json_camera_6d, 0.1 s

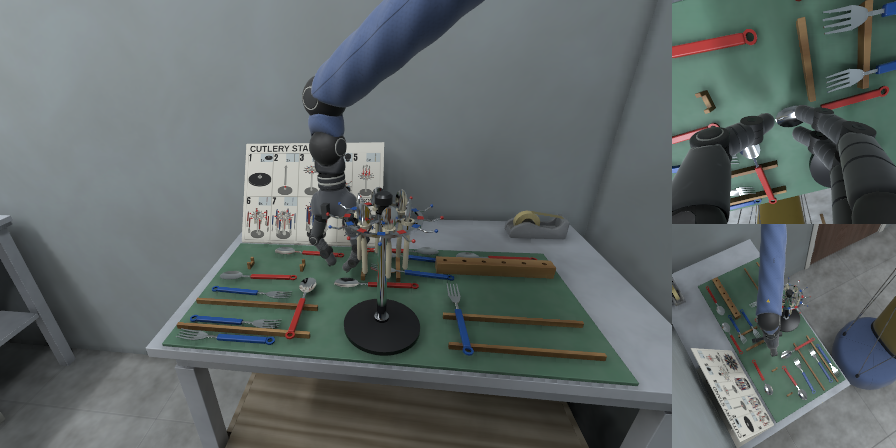R 10 82 811, 10 92 39, 90 8 -43, 24, tips 0 -24 177, 15 23 178, -15 22 178. Base. Camera 504, -5 -89 -44
{"arm": {"position": [0.010, 0.082, 0.811], "rotation": [0.429, -0.392, 0.813, 0.897, 0.083, -0.433], "gripper": 0.024, "thumb": [0.000, -0.024, 0.177], "index": [0.015, 0.023, 0.178], "middle": [-0.015, 0.022, 0.178]}, "base": [0.000, 0.000, 0.000]}

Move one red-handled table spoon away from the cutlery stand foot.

{"arm": {"position": [0.011, 0.082, 0.809], "rotation": [0.705, -0.347, 0.619, 0.702, 0.214, -0.679], "gripper": 0.024, "thumb": [0.000, -0.024, 0.177], "index": [0.015, 0.023, 0.178], "middle": [-0.015, 0.023, 0.179]}, "base": [0.000, 0.000, 0.000]}
